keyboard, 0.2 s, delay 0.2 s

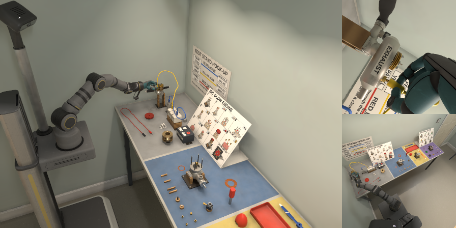R -64 922 1659, 97 20 -16, 20 -18 96, 0, tips 14 30 90, 15 47 91, 5 38 52. Base. Camera 1108, 1 57 82, 100 -2 0

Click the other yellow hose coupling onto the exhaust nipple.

> x1
